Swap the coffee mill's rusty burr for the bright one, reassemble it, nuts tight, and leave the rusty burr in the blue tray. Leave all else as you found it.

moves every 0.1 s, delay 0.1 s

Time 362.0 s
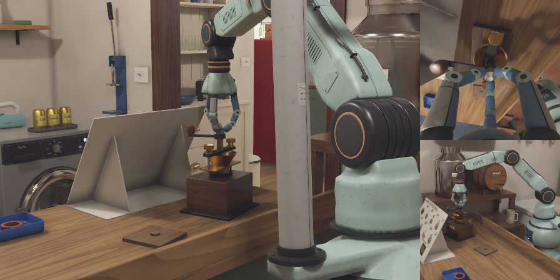C510 R502557634500600500562500422017t500483645i515508646m487508645e539475558

R500499500500493500500t500499500i501501500m499501500
R500499500500473500500t500497500i502502500m497502500
R500500500500453500500t500496500i503502500m497502500
R500500500499444499500t500497500
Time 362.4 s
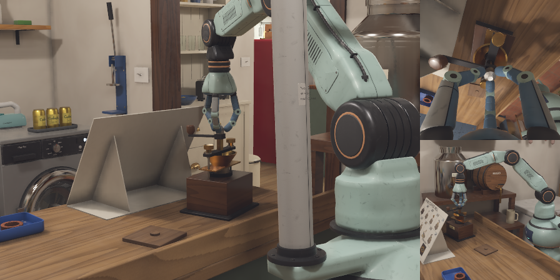C510 R502557634500600500576500435021t500481646i517510646m485509646e539475558

R500500500499442499500i502501500m497501500
R500500500500441500500t500499500i502501500m497501500
R500500500500441500500t500498500
R500500500499441499500t500498501m498501501
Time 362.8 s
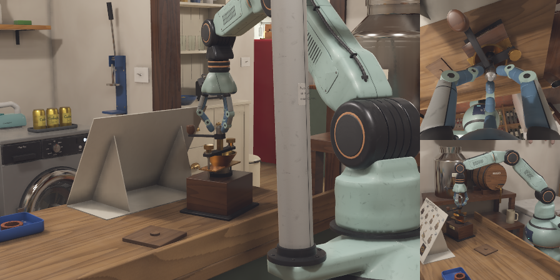C510 R502557634500600500599500515028t500478646i519511646m482511646e539475558

R500500500499441499500
R500500500500441500500
R500500500500441500500
R500500500499441499500
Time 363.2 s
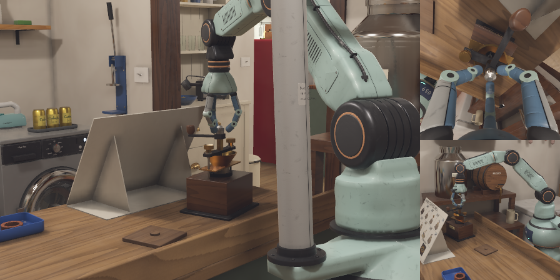C510 R502557634500600500551500586031t500476647i520512646m480512647e539475558

R500500500499441499500
R500500501499441500500
R500500500500441500500
R500500500500441499500
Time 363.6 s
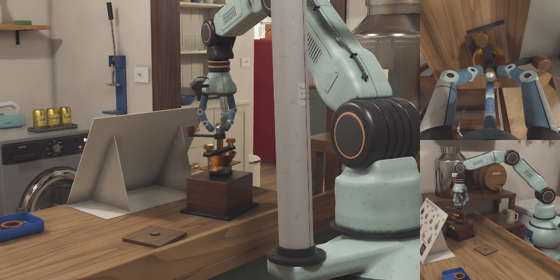C510 R502557634500600500464500593031t500476647i520512646m480512647e539475558

R500500500500442499500
R500500500499442499500
R500500500499441499500
R500500500500442500500
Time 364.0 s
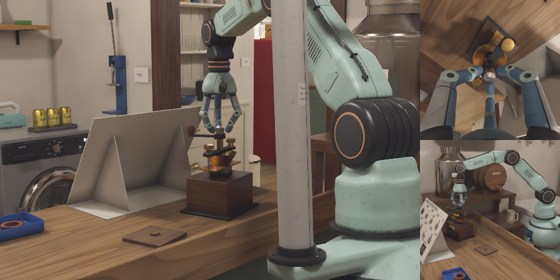C510 R502557634500600500405500531031t500476647i520512646m480512647e539475558

R500500500500441500500
R500500500500441499500
R500500500499441499500
R500500500499441499500
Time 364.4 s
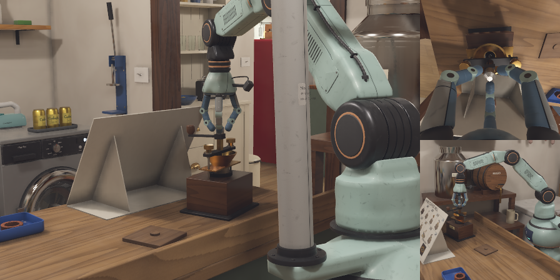C510 R502557634500600500416500446031t500476647i520512646m480512647e539475558

R500500500500442500500
R500500500500441500500
R500500500500445499500
R500500500500466499500
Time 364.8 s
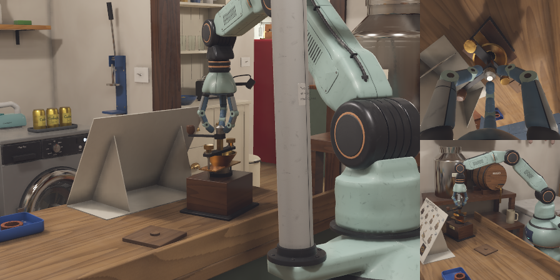C510 R502557634500600500489500401031t500476647i520512646m480512647e539475558

R500500500500488500500
hold
hold
hold
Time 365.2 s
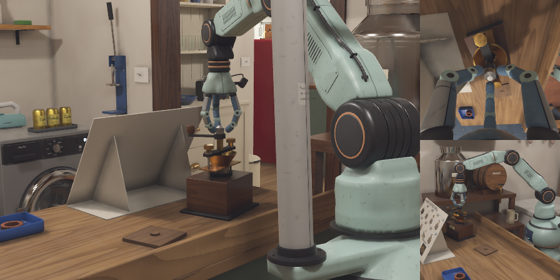C510 R502557634500600500520500402031t500476647i520512646m480512647e539475558

hold
hold
R500501500
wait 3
Rt500505500i496498500m504497500
hold
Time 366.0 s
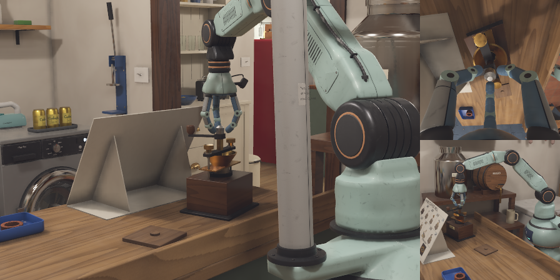C510 R502557634500600500519500402031t500476647i520512646m480512647e539475558

Rt500505500i496498500m504497500
Rt500505500i496498500m505497500
Rt500504500i496498500
Rt500503499i498498499m503499499
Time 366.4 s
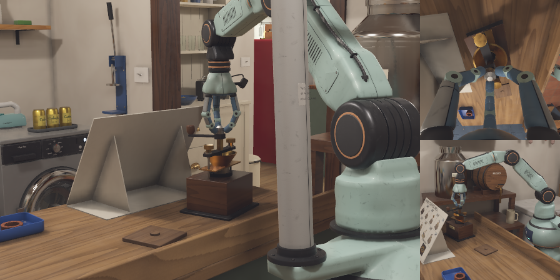C510 R502557634500600500519500402020t500482647i516509647m484509647e539475558

Rt500507496i492495495m508496495
Rt500511494i487492492m513492492
R500500499500513500500t500512494i486492492m514492492
R500499499500537500500
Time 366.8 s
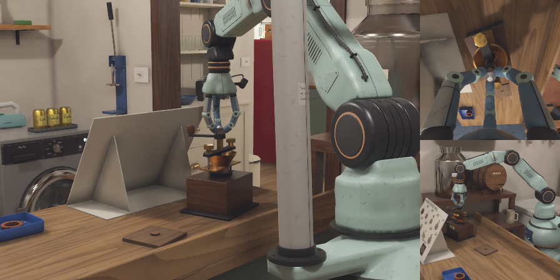C510 R502558634500600500517500401017t500484646i515508646m486508646e539475558

R500499500500554501500
R500499500501559501500m513493493
R500499499501559500500
R500499499500559500500
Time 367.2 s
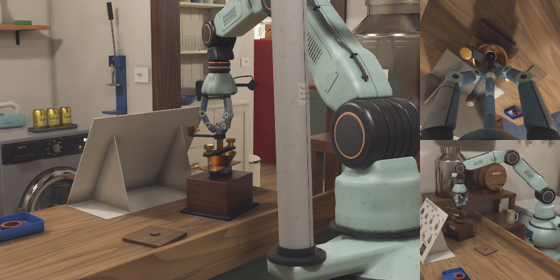C510 R502557634500600501442501419017t500484646i515508646m486508646e539475558

R500499499500559501500
R500499499500560501500
R500499499500559501500
R499499499500559500500
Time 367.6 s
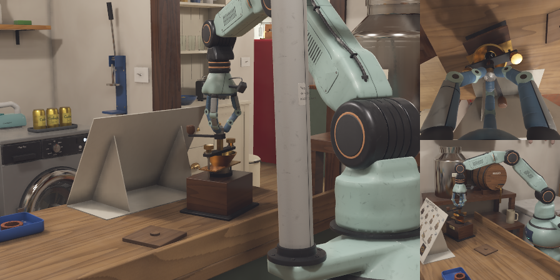C510 R502558634500600500400500494017t500484646i514508646m486508646e539475558

R499499499501559500500
R499499499501559501500
R499499499501559501500
R499499499500560501500
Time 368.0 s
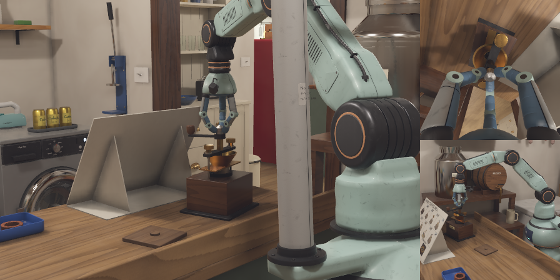C510 R502558634500600500432500574017t500484646i514508646m486508646e539475558

R499499499500560501500
R499499500500559501500m513491492
R499499500501559500500
R499499500501559500500
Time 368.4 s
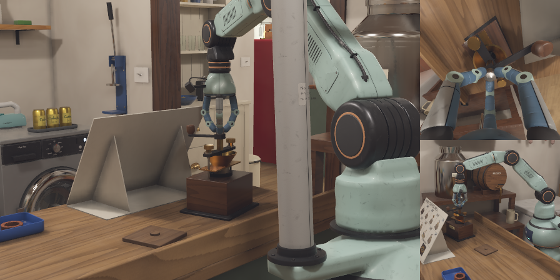C510 R502558634500600500515500599017t500484646i514509646m486508646e539475558

R499499499501560501500
R499499500501559501500
R499499500501559501500
R500499500501559501500
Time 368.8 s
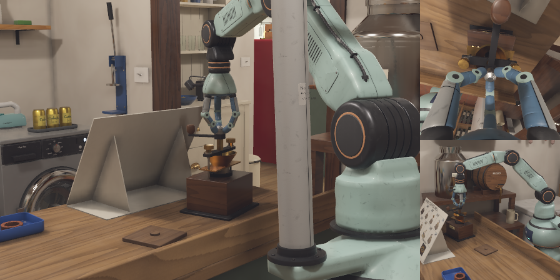C510 R502558634500600500587500550017t500484646i514509646m486508646e539475558

R500499500500559501500
R499499500500559500500
R499499500500559500500
R500499500501559500500
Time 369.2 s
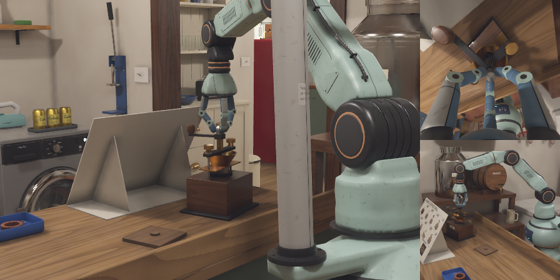C510 R502558634500600500593500464017t500484646i514509646m486508646e539475558

R500499500501546500500
R500499499500522500500
R500499499500506500500
hold
